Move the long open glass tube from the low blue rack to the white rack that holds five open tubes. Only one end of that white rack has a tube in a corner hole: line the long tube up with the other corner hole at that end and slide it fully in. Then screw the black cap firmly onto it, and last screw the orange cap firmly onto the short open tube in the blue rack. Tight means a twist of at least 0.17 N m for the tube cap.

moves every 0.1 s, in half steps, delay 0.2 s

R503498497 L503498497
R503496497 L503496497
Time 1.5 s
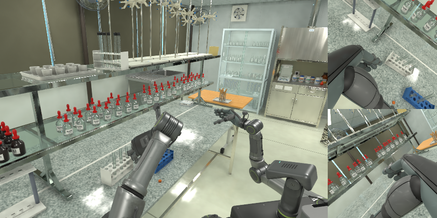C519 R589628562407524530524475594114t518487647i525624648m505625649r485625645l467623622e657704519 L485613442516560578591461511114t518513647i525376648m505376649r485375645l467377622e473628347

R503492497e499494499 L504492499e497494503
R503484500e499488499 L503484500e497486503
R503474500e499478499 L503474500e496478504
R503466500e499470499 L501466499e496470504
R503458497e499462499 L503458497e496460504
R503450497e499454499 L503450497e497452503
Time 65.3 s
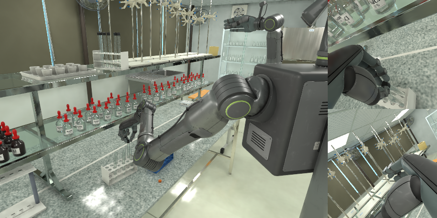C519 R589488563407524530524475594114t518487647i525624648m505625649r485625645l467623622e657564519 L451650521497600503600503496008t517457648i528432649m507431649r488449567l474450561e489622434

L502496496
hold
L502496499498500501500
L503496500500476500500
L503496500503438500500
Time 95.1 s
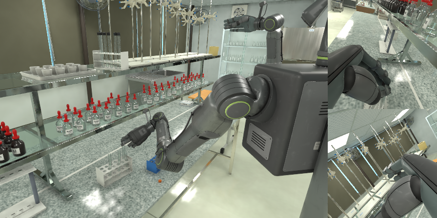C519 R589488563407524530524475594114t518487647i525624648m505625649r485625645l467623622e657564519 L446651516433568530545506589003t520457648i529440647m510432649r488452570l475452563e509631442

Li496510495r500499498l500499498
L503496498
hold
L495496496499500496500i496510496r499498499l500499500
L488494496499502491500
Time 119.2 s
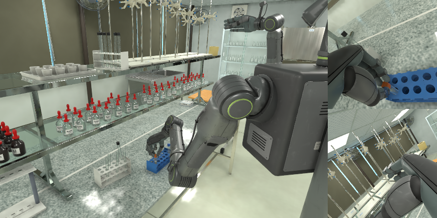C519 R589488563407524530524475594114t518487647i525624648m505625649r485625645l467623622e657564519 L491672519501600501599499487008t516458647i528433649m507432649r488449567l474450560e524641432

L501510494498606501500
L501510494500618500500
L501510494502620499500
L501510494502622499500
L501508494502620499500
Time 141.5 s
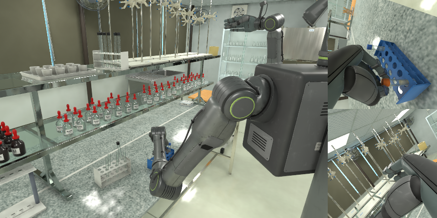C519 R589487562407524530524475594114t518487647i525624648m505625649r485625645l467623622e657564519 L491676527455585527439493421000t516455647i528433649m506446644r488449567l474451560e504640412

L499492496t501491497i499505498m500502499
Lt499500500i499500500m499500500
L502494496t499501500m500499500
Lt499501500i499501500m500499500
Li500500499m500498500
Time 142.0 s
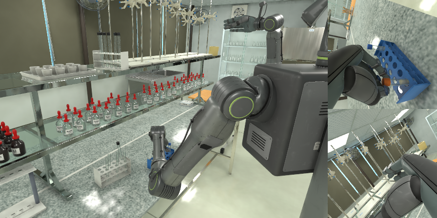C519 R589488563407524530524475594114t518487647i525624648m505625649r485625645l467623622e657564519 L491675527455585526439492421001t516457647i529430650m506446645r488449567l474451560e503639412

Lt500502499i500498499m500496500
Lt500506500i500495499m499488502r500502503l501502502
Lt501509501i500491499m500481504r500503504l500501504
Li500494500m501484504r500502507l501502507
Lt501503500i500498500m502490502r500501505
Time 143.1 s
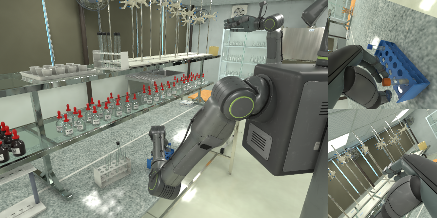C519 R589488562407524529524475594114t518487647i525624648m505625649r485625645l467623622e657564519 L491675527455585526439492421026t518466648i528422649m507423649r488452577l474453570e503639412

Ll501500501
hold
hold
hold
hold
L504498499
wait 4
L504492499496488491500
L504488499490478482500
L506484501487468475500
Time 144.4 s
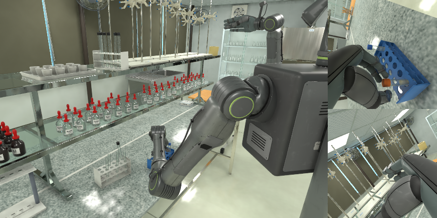C519 R589488562407524530524475594114t518487647i525624648m505625649r485625645l467623622e657564519 L491675527456586526439492421026t518466648i528422649m507422649r488452578l475453571e503639412

L506486501485466471500
L506486501487464470500
L503488500488462469500
L500490500491462470500
L498492501492460471500
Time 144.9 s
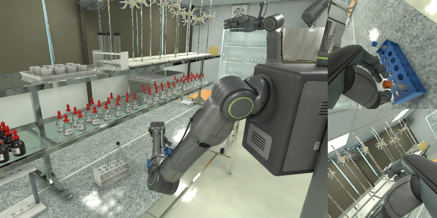C519 R589488563407524530524475594114t518487647i525624648m505625649r485625645l467623622e657564519 L492673527467594510455494411026t518466648i528422649m507422649r488452578l475453571e501637417

L496496501493460473500
L496496501495460472500
L496496501495460472500
L496496501495460472500
L496496501495460472500
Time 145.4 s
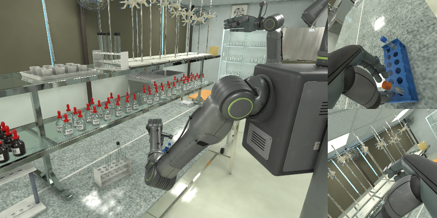C519 R589488562407524530524475594114t518487647i525624648m505625649r485625645l467623622e657564519 L492673526487599498482495402026t518466648i528422649m507422649r488452578l475453571e498634420

L496496501495460472500
L496498498495460472500
L496498498495460472500t500499500i500501500m500501500
L497498495499460471500t500498500
L497498495506460474500t501491498i499504499m500504499r500500498l500500498
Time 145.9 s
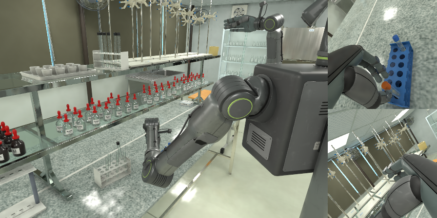C519 R589488562407524530524475594114t518487647i525624648m505625649r485625645l467623622e657564519 L492673527506600493506493400026t518466648i528422649m507422649r488452578l475453571e496632421

L495500493512460475500t499500500i500499500m501500500r500501500l500501500
L497500492514460475500t500495499i500502500m500502499r500500499l500500499
L498498494517460476500t499503501i500499501m500499501r500500501l500500501
L500500493517460476500t500499500m500501500
L500500493518460477500t500503501m500499501
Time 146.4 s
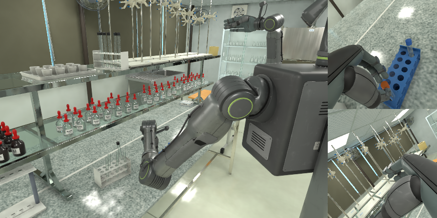C519 R589488562407524529524475594114t518487647i525624648m505625649r485625645l467623622e657564519 L492673526525597502531494405019t518461647i528424649m507425648r488452577l475454570e494633415

L499500491517460479500i500501500
L500500493516460477500
L499502491516460477500
L501502492517460476500
L501502492517462479500
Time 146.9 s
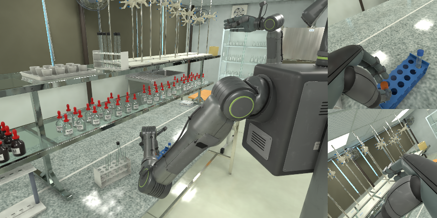C519 R589488562407524529524475594114t518487647i525624648m505625649r485625645l467623622e657564519 L492673526537590521555496417022t518464648i528425649m507424649r488452578l475454571e495636407

L503500493513472484500
hold
hold
L502498499
hold
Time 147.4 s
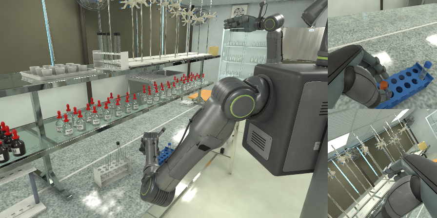C519 R589487562407524530524475594114t518487647i525624648m505625649r485625645l467623622e657564519 L492673526542583536570495429022t518464648i528425649m507424649r488452578l475454571e497638401

hold
Lt500498500i500502500m500502500
Lt500495500i500505500m500505500
Lt500495500i500506500m500505500
Lt500495500i500506500m500506500
Lt499500500i500506500m500501500
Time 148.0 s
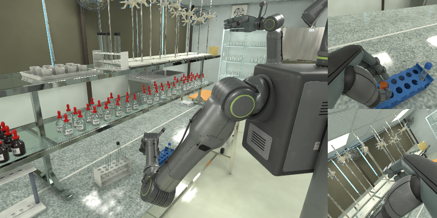C519 R589488562407524530524475594114t518487647i525624648m505625649r485625645l467623622e657564519 L492674526542583537571495429014t518460648i528429649m507428650r488452578l475454571e497638401

Li500506499m500500499
Lt500497499i500502499m500503499
Lt502482495i499506498m500509497r500500499l500500499
Lt503472490i498510496m499513495r500500496l501500497
Lt503472489i497512495m499514493
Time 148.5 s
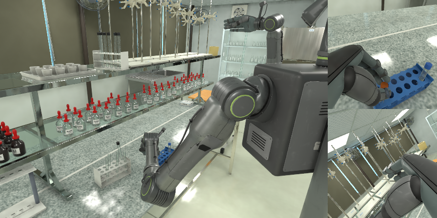C519 R589488562407524530524475594114t518487647i525624648m505625649r485625645l467623622e657564519 L492673526542583537571495429011t518461648i528434649m508429649r488452578l475454571e497638401

Lm499516493r500500496l501499497
Lt503471488i498509496m499518491r500500497l501499497
Lt504468486i498510496m499520490r500500497l501499497
Lt504464484i497511495m498522489r500499497l500500497
Lr500499497l500500497
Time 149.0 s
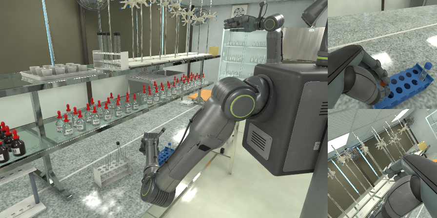C519 R589488562407524530524475594114t518487647i525624648m505625649r485625645l467623622e657564519 L492673526542583537571496429005t518457648i528439647m508429650r489452572l475453565e497638401

Lt503468486i498507498m500520490r499499497
Lt505467484i498509496m505519490r499499497l500499498
Lt504467484i498510495
Lm499520490r500499498l500499499
Lt501475489i497507497m496519491r500498498l500499499
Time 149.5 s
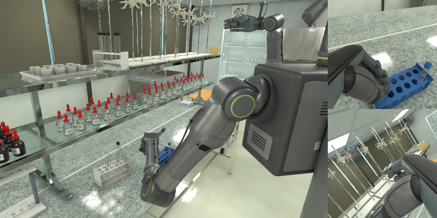C519 R589488562407524530524475594114t518487647i525624648m505625649r485625645l467623622e657564519 L492673526542583537571496429003t519454647i528439648m509429650r488451568l475452562e497638401

Lt501479491i498505498m496517492l500499499
L502500499m498520491
L501506502t503476489i498507497m500521489
L500514503t503472487i497509496m500523488
L501520504t504469485i497510496m500524487
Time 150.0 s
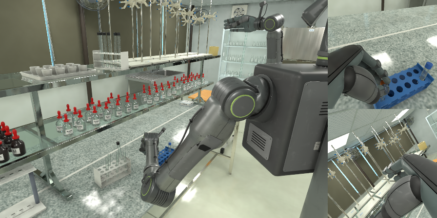C519 R589487562407524530524475594114t518487647i525624648m505625649r485625645l467623622e657564519 L492673526542583537570496429002t518454647i528439647m506429650r488449566l474450560e497638401

L501522502t504468485i497509496m500523488
hold
Lt505467484i497511494m502518491
hold
hold
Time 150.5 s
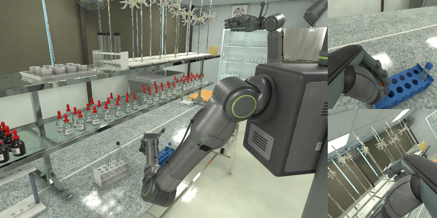C519 R589487562407524529524475594114t518487647i525624648m505625649r485625645l467623622e657564519 L491674526542582538570496429002t519455647i528440647m509430649r488449566l474450560e497638402

R501500502
hold
L500522503496508498500
L498522504497522495500
L496524505499536491500
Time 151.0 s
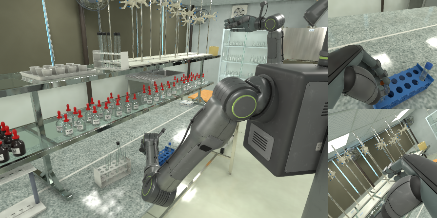C519 R589487562407523530524475594114t518487647i525624648m505625649r485625645l467623622e657564519 L492674527543582537569496428002t518455647i527440647m505431648r488449566l474450560e497638402

L495524506499546488500
L495524506499542488500
hold
hold
hold
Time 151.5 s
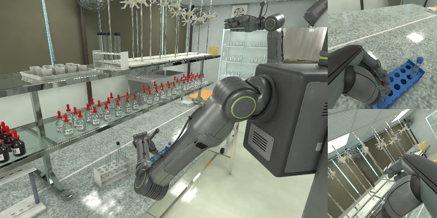C519 R589487562407524530524475594114t518487647i525624648m505625649r485625645l467623622e657564519 L491674527555579526550494413002t520456647i527440646m505434647r488449566l474450560e490632406

hold
hold
hold
L501522502498518497500
L500522503497534492500
L499522506498546490500
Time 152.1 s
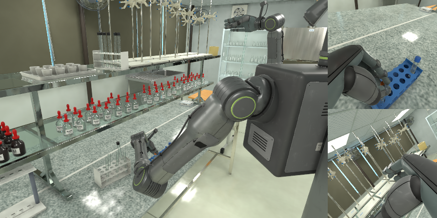C519 R589487562407524530524475594114t518487647i525624648m505625649r485625645l467623622e657564519 L491674527557579524547494412002t520456647i527440646m505434647r488449566l474450560e489631407

L499522506499548488500
L501522504499536491500
L503520500
hold
hold
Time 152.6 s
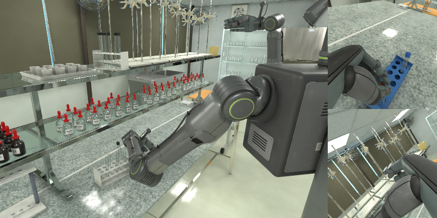C519 R589487562407524530524475594114t518487647i525624648m505625649r485625645l467623622e657564519 L490674528566575509522492403002t521457648i527440646m505435647r488449566l474450560e485626417

hold
hold
L504524502498518497500
L503526505498532494500
R502500503 L503524505498532494500
hold
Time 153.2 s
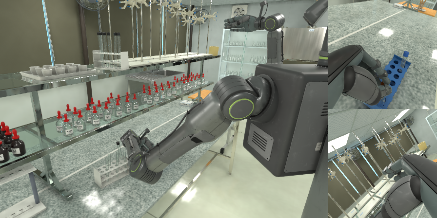C519 R589487561407523530524475594114t518487647i525624648m505625649r485625645l467623622e657564519 L490674528567574504515492402002t522457648i527441646m505435647r488449566l474450560e485625421

L506524501
hold
hold
hold
L505504497
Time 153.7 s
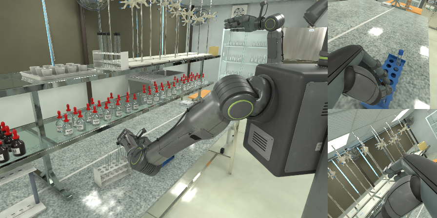C519 R589487562407524530524475594114t518487647i525624648m505625649r485625645l467623622e657564519 L490674528569573499507492401002t523458648i527441646m505436646r488449566l474450560e485622426

L502488496t500472489i498508497m501510496
L503484498t500490497i499503499m501503499
L503486498t500501500i500500499m500501499
Li500500499m500501499
L505490494t501501500i500499500m500500499
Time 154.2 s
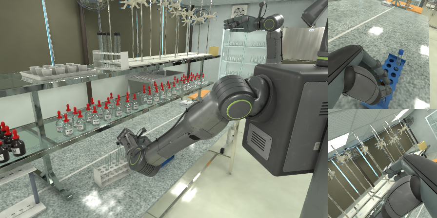C519 R589488563407524530524475594114t518487647i525624648m505625649r485625645l467623622e657564519 L490673528569573498506491401005t522459648i527440646m505434647r488449566l474450560e484623425

Lt501501500
Lt501503500i500497500m500498500
Lt499507500i501490501m501492501r500502503l501502502
Lt497506500i501486502m502489501r500501505l500501504
Lt496503500i500485502m502489501r500503506l501503505
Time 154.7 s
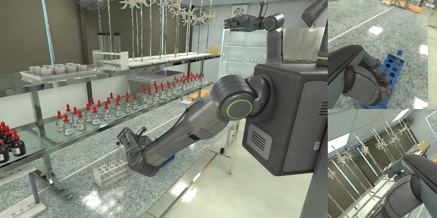C519 R589487562407524529524475594114t518487647i525624648m505625649r485625645l467623622e657564519 L490672527569573497506491401013t523463648i528435647m504429647r488450567l474451561e484622424

L502498499i499487502m503492501r500501507l501501506
Li499490502m503495501l500500504
Li498493502r500499504l500500504
Lt499500500m503501501r500500503
Li499502500m501502501
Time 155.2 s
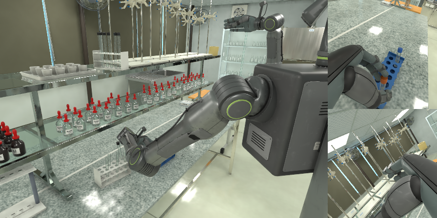C519 R589487562407524529524475594114t518487647i525624648m505625649r485625645l467623622e657564519 L490673528569573497506491401032t519466648i528416650m508416649r488451577l474453569e484622424

Li500504500m500504500l501500501
Li500504500
Li500504499m500504499
Li501504499m499503499
hold
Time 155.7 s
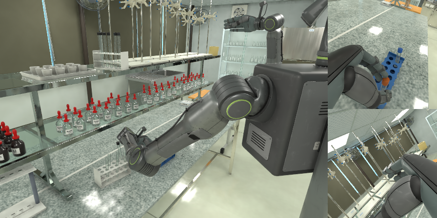C519 R589487562407524530524475594114t518487647i525624648m505625649r485625645l467623622e657564519 L490672528569573497506491401028t518466648i527421650m509420649r488452578l475453571e484622425

L502500496
Li500501500
L502498496m500501500
Lm500502500
hold
hold
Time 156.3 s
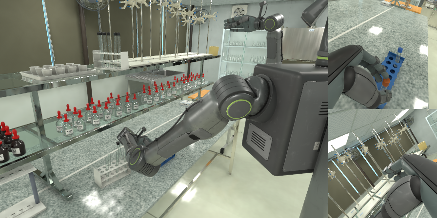C519 R589487562407524530524475594114t518487647i525624648m505625649r485625645l467623622e657564519 L490673528569573497506491401025t518466648i529423649m508423649r488452578l475453571e484622424

L503478498500496500500
L505456494500490500500t500502500i499499500m500498501
L515434487500482500500t500505500i499495500m500494500
L527422476500474500500t500507500i500492500m500492500
L542420466500468500500
L552418459502462499500
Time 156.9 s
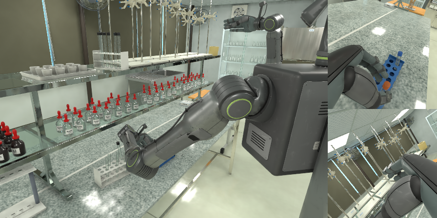C519 R589488563407524529523475594114t518487647i525624648m505625649r485625645l467623622e657564519 L492663526568573504516490402037t518471648i528417649m508417649r488452578l475453571e481623417

L561418455502460499500
L566414452502456499500
L569412449502454499500
L571410448500454497500
L557426460500464497500
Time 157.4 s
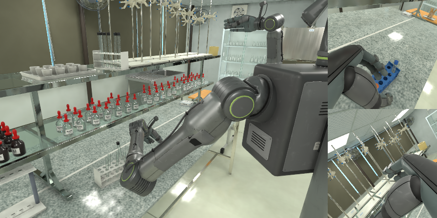C519 R589487562407524529524475594114t518487647i525624648m505625649r485625645l467623622e657564519 L502649519564573521541491409040t518473648i528416649m508415649r488452578l475453571e480625398

L536452475500478497500
hold
hold
hold
hold
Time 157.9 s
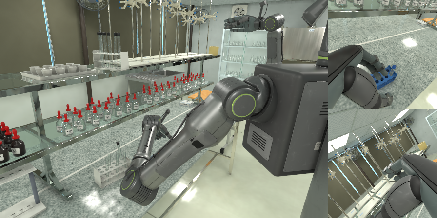C519 R589488563407524529524475594114t518487647i525624648m505625649r485625645l467623622e657564519 L508640514561573532555490417040t518473648i528416649m508415649r488452578l475453571e481627393

hold
hold
hold
L504498499
hold
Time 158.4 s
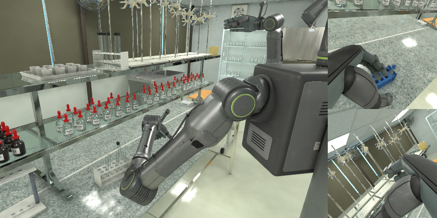C519 R589487562407524529524475594114t518487647i525624648m505625649r485625645l467623622e657564519 L508640514561573532555490417040t518473648i528416649m508415649r488452578l475453571e481627393

hold
hold
L503496498
hold
hold
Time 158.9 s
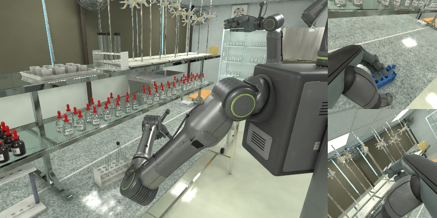C519 R589487562407524530524475594114t518487647i525624648m505625649r485625645l467623622e657564519 L509640514561573532555490417040t518473648i528416649m508415649r488452578l475453571e481627393

hold
hold
hold
hold
hold
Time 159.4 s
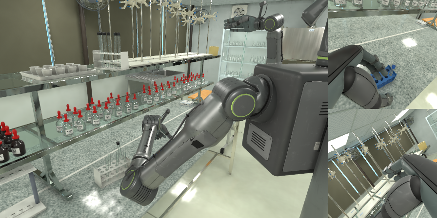C519 R589487563407524530524475594114t518487647i525624648m505625649r485625645l467623622e657564519 L509640514561573532555490417040t518473648i528416649m508415649r488452578l475453571e481627393

done
